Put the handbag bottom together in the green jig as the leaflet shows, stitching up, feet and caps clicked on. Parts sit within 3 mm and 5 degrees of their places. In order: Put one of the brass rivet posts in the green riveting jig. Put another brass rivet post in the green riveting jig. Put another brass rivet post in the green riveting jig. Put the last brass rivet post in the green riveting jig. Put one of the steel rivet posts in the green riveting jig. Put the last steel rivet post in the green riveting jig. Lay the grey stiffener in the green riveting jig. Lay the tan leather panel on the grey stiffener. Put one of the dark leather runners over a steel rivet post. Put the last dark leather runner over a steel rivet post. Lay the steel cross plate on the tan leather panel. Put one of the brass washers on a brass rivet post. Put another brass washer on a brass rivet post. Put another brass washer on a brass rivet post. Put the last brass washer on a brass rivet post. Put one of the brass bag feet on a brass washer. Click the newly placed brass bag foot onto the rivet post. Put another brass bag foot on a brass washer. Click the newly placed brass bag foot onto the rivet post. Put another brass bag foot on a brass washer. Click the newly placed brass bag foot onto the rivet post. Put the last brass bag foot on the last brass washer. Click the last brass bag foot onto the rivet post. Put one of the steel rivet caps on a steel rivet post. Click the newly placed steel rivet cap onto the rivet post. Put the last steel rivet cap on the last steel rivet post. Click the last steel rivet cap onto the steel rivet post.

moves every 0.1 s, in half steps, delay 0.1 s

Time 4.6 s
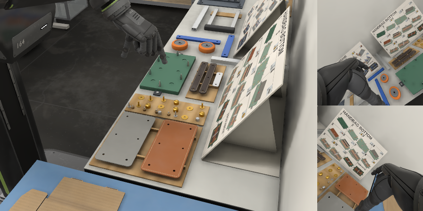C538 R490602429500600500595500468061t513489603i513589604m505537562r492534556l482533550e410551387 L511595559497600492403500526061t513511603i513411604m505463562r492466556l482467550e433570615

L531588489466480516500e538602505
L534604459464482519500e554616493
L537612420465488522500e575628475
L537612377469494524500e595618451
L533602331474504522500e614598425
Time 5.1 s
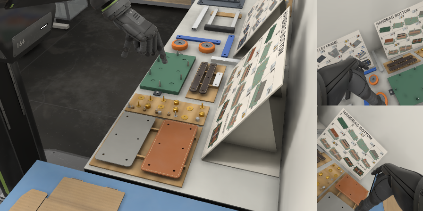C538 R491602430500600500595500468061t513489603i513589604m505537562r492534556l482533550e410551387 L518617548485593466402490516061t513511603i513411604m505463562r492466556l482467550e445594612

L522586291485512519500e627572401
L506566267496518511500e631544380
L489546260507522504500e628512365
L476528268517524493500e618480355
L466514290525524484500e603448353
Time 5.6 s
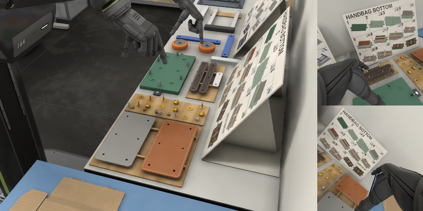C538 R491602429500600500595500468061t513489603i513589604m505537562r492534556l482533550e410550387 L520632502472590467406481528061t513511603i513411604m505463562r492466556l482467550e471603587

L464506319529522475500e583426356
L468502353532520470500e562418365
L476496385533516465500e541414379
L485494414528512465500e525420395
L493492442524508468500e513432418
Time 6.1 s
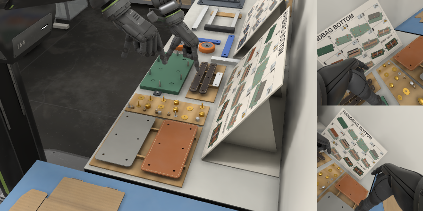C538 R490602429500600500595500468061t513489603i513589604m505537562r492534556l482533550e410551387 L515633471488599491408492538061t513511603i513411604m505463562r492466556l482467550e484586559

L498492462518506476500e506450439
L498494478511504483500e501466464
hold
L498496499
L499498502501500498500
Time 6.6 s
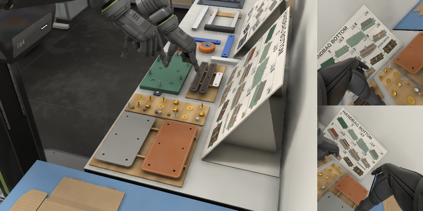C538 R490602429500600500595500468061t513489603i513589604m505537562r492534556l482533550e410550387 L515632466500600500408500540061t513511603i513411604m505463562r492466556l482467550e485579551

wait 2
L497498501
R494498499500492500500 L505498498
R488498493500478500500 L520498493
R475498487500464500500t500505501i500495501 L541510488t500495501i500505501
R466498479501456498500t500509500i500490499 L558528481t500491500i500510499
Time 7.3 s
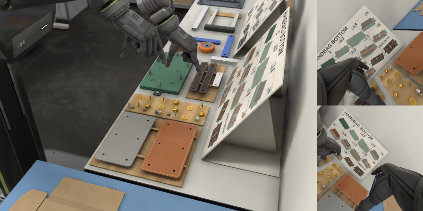C538 R490602429500600500596500473061t513489603i513589604m505537562r492534556l482533550e409551386 L516632466500600500408500540061t513511603i513411604m505463562r492466556l482467550e485579550

R454498471501454498500t500511495i500489495 L563554480t500489495i500511495
R445500463500454500500t500506496 L558580481t500487489i500512488
R438504459500454500500t500505494i500496494 L543596487t500488487i500511488e504554463
R433510459500454500500t500504498i500498499 L529602493t500488491i500510492e500552470
R435520460500454500500t500511499i500490499m500500498r500500498l500500499 L515590497t501489495i501510497
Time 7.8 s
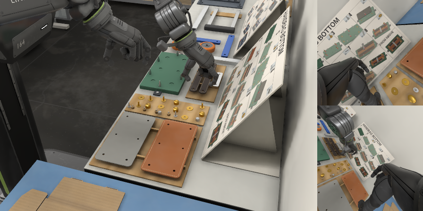C538 R479603421500600500600500509041t513502599i513575598m505537562r492534556l482533550e392562374 L529647462499600501408499540032t513492593i513431593m505463562r492466556l482467550e486589542

R440534463500454500500t500502499i500498500m500500499r500500499l500499500 L507572499t501490498i501505499
R452542471501454503500t500506499i500494499m500500499r500500498l500500499 L502548501t501496500i501505500
R466546479501454503500t501508498i501493498m500500497r500500497l500500498 L501526503t500499500i500505500
R479542489499454502500t500509499l501500498 L501510503498498499500
R489534496500454500500t499494499i499507500m500500502r500500502l500500501 Lt500499500
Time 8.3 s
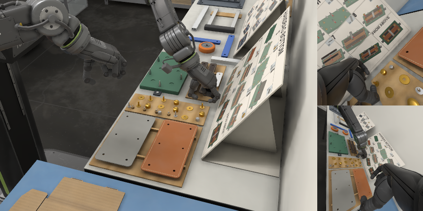C538 R469611415500600500591500542026t513513597i514565597m505537560r492534553l482533548e382573369 L531659461500600500408500540018t514482591i514441591m505463562r492466556l482467550e486595540

R496522500500462500500t499490499i499511500r500500502 Lt500497500
Lt500497499i501504499m500500499r500500499
R499504502500490500500r500500501l500500501 Lt500499500i500500501m501500500r500501500
R498500504 Lt500498499i500502499m500500499r500500499
Lt500499500i499498500m500500501r500500501
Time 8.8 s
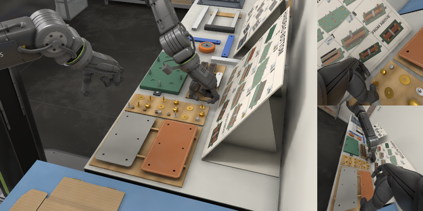C538 R468615414500600500581500559039t512505596i513575597m505537562r492534555l482533549e382575369 L531659461500600500408500540013t514480590i515444591m505463562r492466555l482467550e486595540

Li500499500r500499500
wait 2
R498498504 L498498504
L497496505r500501500
R495498504
hold
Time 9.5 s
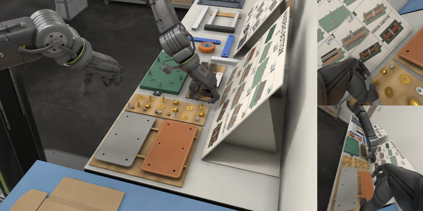C538 R468615414500600500580500559039t512504596i513575597m505537562r492534555l482533550e382575369 L531659461500600500408500540013t514478590i514443592m505463563r492466555l482467550e486595541

hold
R499498502
hold
L499502502t500498500i500503500
L497514501500502500500i500502499m500500499
L497526501t501496499i501504498m500500497r500500498l500500498
L499532502t501500500i500501500m500500499r500499500l500500501
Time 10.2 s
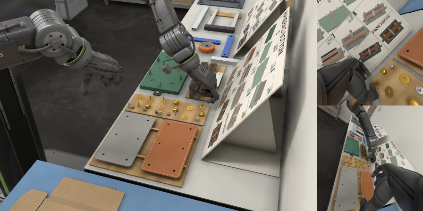C538 R468614414500600500580500559039t512504596i513575597m505537562r492534555l482533550e382575369 L530660461500600500408500540011t514477590i514444591m505463563r492467555l482467550e486595541

L499530502t500499500i500502500r500500499l501500500
L499522502t500500501i500500501m500500502r500500501l500500501
L499514502t500499500i500501500m500500501
L499506502t500496499i500504499m500500498r500500498l500500498
Lt500500501i500500501m500500501r500500501l500500501
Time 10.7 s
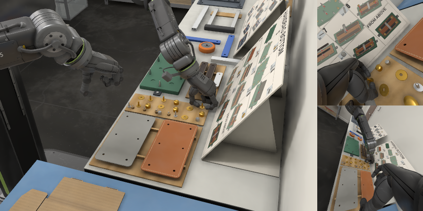C538 R468614414500600500580500559039t512504596i513575597m505537562r492534555l482533550e382575369 L531665461500600500409500540008t515475590i515446591m505464562r492466555l482467550e485599539

Lt500501501i500499501m500500501r500500501l500500501
Lt500500501i500501501
Lt500497500i500504501
Lt500496500
Lt500496500i500504501
Lt500501500i500501500
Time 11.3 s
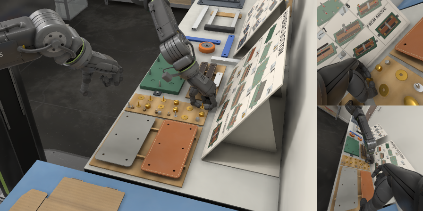C538 R468614414500600500580500559039t512504596i513575597m505537562r492534555l482533550e382575369 L531665461500600500408500540003t515473591i515450591m505464562r492466556l482467550e485599539

Lt500498498i500503498m500500499r500500499l501500499
L498500504t501497498i501504498m500500497r500500497l501500498
L498486504t501495498
L497468505500498500500m500500497l500500498
L497450510m500500497r500500498l500500498e504468509
Re505494503 L495444518t500496498r500500498
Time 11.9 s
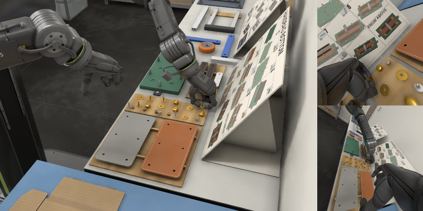C538 R468615414500600500580500559039t512504596i513575597m505537562r492534555l482533550e382575369 L531664461500600500408500540003t515472590i515451592m505464559r492466553l482467548e485598540

L493450535500498500500
L490462552m500500497r500500498l500500498
L491474563500498500500
L490484569500498500500
L489490571499498502500
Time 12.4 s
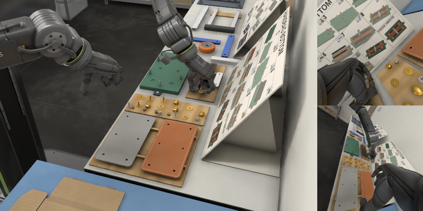C538 R468614414500600500580500559039t512504596i513575597m505537562r492534555l482533550e382574369 L529654469500600500408500539003t515472590i515451592m505463555r492467550l482467546e486592549

L489494571499498502500m500499499r500499499l500499499
L489498571
L489498571502496501500e488490560
L487500570
L487500570r500499499
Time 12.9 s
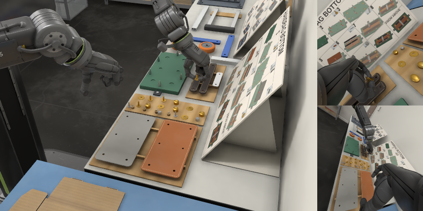C538 R468615414500600500580500559039t512504596i513575597m505537562r492534555l482533550e382574369 L527653485500600500407500537003t515472590i515451592m505463554r492466549l482466544e483590566

L487498570500498500500
L489498571
L489498571500498500500
L489500571
L490500569501498503500
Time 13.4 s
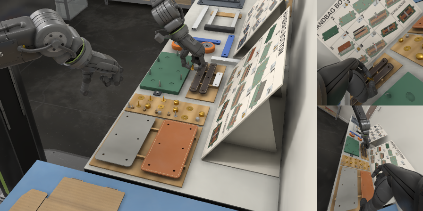C538 R468614414500600500580500559039t512504596i513575597m505537562r492534555l482533550e382574369 L525653498501600499407501536003t515472590i515451592m505463554r492465548l482466544e479590577

L488500568501496503500e470494554
L488500568e468494551
L487500570500498500500e465496552
L487504570500498500500e463500551
L488508568
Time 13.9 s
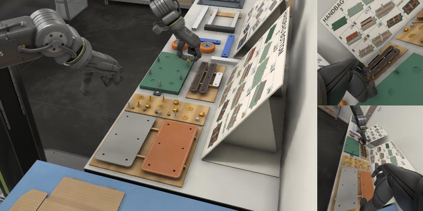C538 R468614414500600500580500559039t512504596i513575597m505537562r492534555l482533550e382574369 L523653515500600500406500534003t515472590i515451592m505463554r492465548l482466544e470589591

L489516567500498500500
L490524561500498500500
L492534548i501505497
L493538533500498500500
L497530519
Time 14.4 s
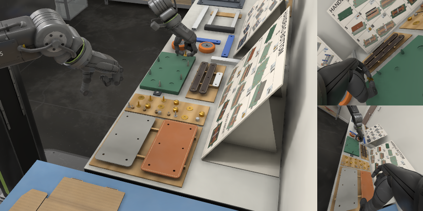C538 R468614415500600500580500559039t512504596i513575597m505537562r492534555l482533550e382574369 L521658527500600499405500533003t515472590i516451592m505463554r492465548l482466544e463591599

L498516508502498501500
L498504504
hold
hold
hold
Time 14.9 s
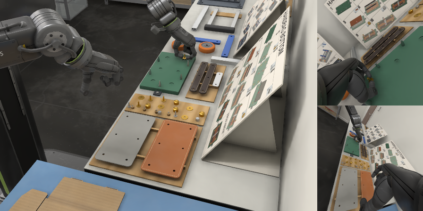C538 R468614415500600500580500559039t512504596i513575597m505537562r492534555l482533550e382574369 L521661529499600500405499532003t515473590i516451591m505463554r492465548l482466544e463592599

L498498499
hold
L499498497
hold
L498498499
hold
L497498501498500499500
hold
L497502501494500499500
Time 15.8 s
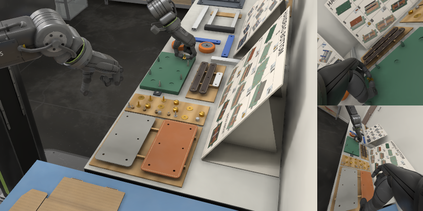C538 R468614415500600500580500559039t512504596i513575597m505537562r492534555l482533550e382574369 L521661529500600500405500532003t515473590i516451591m505463554r492465548l482466544e463592599

L496506503484500500500
L495510504481500501500
L497510505
hold
hold
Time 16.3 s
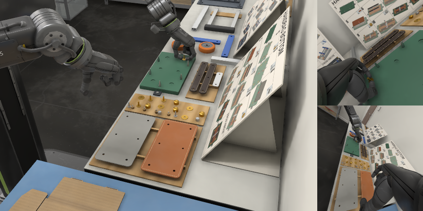C538 R468614415500600500580500559039t512504596i513575597m505537562r492534555l482533550e382574369 L520663529499600491405502532003t515473590i516451591m505463554r492465548l482466544e461593601

hold
L497500501
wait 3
Lt500497499i500503498
Lt500499500i500501500
Lt500501500i500499500
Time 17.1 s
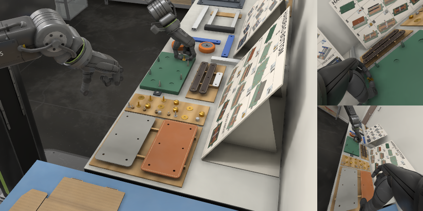C538 R468614415500600500580500559039t512504596i513575597m505537562r492534555l482533550e382574369 L520663529499600491405502532004t515473591i515451591m505463554r492465548l482466544e461593601

Lt500502500i500498500
Lt500503500i500497500
Lt499505500i499494500m500501502r500500502l500500501
Lt499505501i499493500m500500505r500500503
Lt499504500m500500505r500501503l501502503
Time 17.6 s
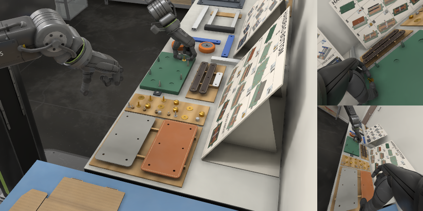C538 R468614415500600500580500559039t512504596i513575597m505537562r492534555l482533550e382574369 L520663529499600491405502532011t514477591i515445591m505463556r492465550l482466545e461593601

Lt500502500m500500505l501502503
Lm500500504r500500502
Lr500500502
Lm500500502l500500501
L498496499r500500502l500500501
L498482499501508498500l500500501
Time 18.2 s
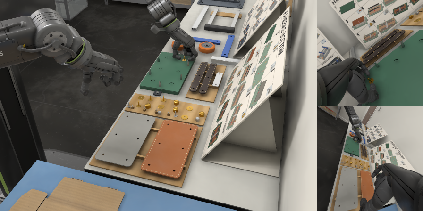C538 R468614415500600500580500559039t512504596i513575597m505537562r492534555l482533550e382574369 L520663529499600491405502532014t514479591i514442591m505463562r492466553l482468548e461593601

L497464496501514498500
L492450477504520497500r500501501l500500501
L483446452503522499500
L473458419504522500500l500499501e536482467
L465474397504522500500e552484451
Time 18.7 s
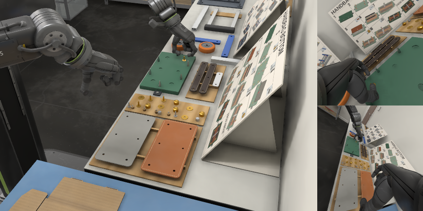C538 R468614415500600500580500559039t512504596i513575597m505537562r492534555l482533550e382574369 L519656526499600492409503541014t514479591i514442591m505463562r492466555l482468549e461591601

L461488383504522497500e561490433
L459494378504522497500e564496423
L458496377503522499500e561498417
L458498377503522499500e560500410
L459500380503522499500e554502404
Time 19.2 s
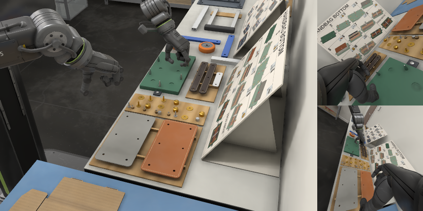C538 R468614414500600500580500559039t512504596i513575597m505537562r492534555l482533550e382574369 L511653499499600496417501556014t514479591i514442591m505463562r492467555l482467550e475589583

L459502380503522499500e549500401
L460510385503522499500
L463518396503522499500
L473528424501522498500
L483530452501522498500
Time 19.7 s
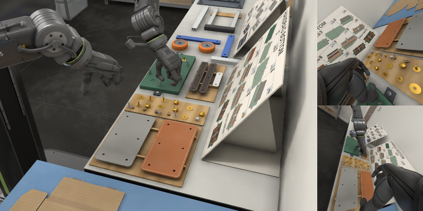C538 R468614414500600500580500559039t512504596i513575597m505537562r492534555l482533550e382574369 L503655477499600499426500568014t514479591i514442591m505463562r492467555l482467550e483590566

R498498504 L491524479501516498500
L497512494
hold
hold
hold
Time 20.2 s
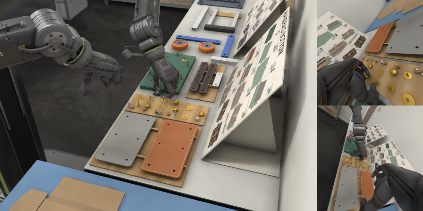C538 R468614414500600500580500559039t512504596i513575597m505537562r492534555l482533550e382574369 L501659470499600500434500575014t514479591i514442591m505463562r492467555l482467550e484592560

hold
hold
L498500504
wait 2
L498512504t500498500
L498526504t500497499i500503499m500500499r500500499l500500499
L498532504t500498500i500502500m499500500r499500500l500501500
L499530502i500501500m499500500l501500500
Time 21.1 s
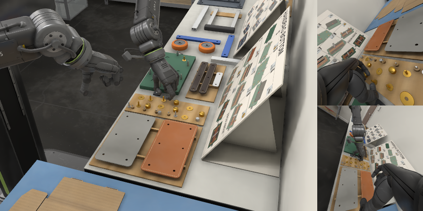C538 R468614414500600500580500559039t512504596i513575597m505537562r492534555l482533550e382574369 L501663471499600500434500575011t514477590i514444591m505463562r492467555l482467550e484595560

L499520502t500497499i500503499m500500498r500499499l500500499
L497514501t500501500i500500501m501500500r500499500l500499500
Lt500499499i500503499
Lt500500501i500501501r500500501l500500501
Lt500499500i500502500
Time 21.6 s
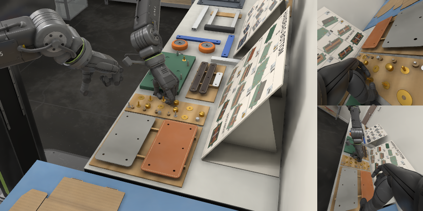C538 R468614414500600500580500559039t512504596i513575597m505537562r492534555l482533550e382574369 L501665471500600500434500575008t514476590i515446591m506463562r492466555l482467550e484597560

Lt500496499i500503499m500500498r500500498l500500498
Li501504499m500500497l501500498
hold
Lt500498500m500500497r500500498l501500498
Lt501498500i500502500r500500498
L499490502m500500497r500500498l500500498
